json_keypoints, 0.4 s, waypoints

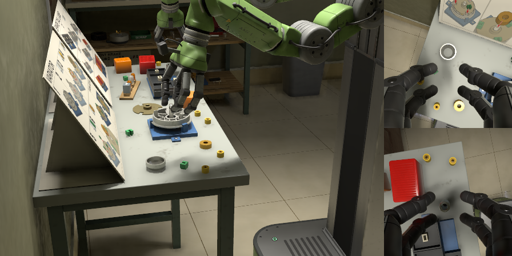R 483 -382 107, -5 -33 -94, -99 14 0, 34, tips 18 -25 147, 18 25 147, -18 25 147, -18 -25 146. L 572 310 151, 32 11 -94, 32 -95 0, 30, tips 18 23 147, 18 -23 147, -18 -23 147, -18 23 147. Base. Camera 743 1464 605, -16 -90 -40, -98 18 -1
{"right": {"points": [488.4, -343.2, 220.5, 509.6, -386.1, 107.2, 455.8, -378.6, 107.3], "thumb": [18.4, -25.1, 146.6], "index": [18.4, 25.3, 146.9], "middle": [-18.4, 25.3, 146.9], "ring": [-18.4, -25.1, 146.4]}, "left": {"points": [533.2, 296.9, 263.7, 579.8, 286.3, 150.9, 563.8, 333.6, 150.8], "thumb": [18.4, 22.9, 146.9], "index": [18.4, -23.0, 146.5], "middle": [-18.4, -23.0, 146.5], "ring": [-18.4, 23.0, 146.6]}, "base": [0.0, 0.0, 0.000]}

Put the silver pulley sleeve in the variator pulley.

{"right": {"points": [495.8, -351.6, 170.8, 517.0, -394.4, 57.4, 463.3, -386.9, 57.5], "thumb": [18.4, -25.5, 146.9], "index": [18.4, 25.1, 146.9], "middle": [-18.4, 25.1, 146.9], "ring": [-18.4, -25.0, 146.9]}, "left": {"points": [532.1, 297.5, 264.0, 578.8, 286.8, 151.1, 562.7, 334.3, 151.1], "thumb": [18.4, 22.7, 146.3], "index": [18.4, -23.4, 146.6], "middle": [-18.4, -23.4, 146.6], "ring": [-18.4, 23.4, 146.7]}, "base": [0.0, 0.1, 0.000]}
